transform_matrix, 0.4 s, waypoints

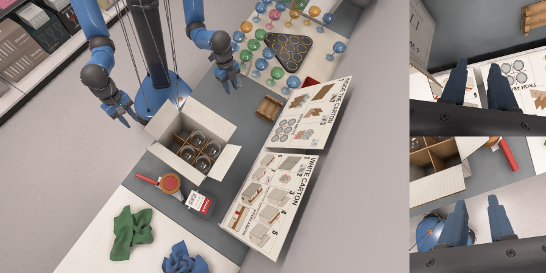R 639 -129 367, 32 19 -93, 58 -81 3, 30. L 561 320 355, 37 28 -89, -31 94 17, 30. Base. Camera 994 37 1105, -30 14 -94, 23 97 7
right matrix: 0.748 0.582 0.317 0.639 0.551 -0.812 0.192 -0.129 0.369 0.031 -0.929 0.367; gripper: 0.030
left matrix: -0.878 -0.308 0.366 0.561 -0.213 0.937 0.278 0.320 -0.428 0.166 -0.888 0.355; gripper: 0.030
base: 0.000 0.000 0.000

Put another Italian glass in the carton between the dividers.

right matrix: 0.749 0.582 0.317 0.639 0.551 -0.812 0.192 -0.130 0.369 0.031 -0.929 0.367
left matrix: -0.684 -0.639 0.352 0.518 -0.582 0.769 0.265 0.366 -0.440 -0.024 -0.898 0.342
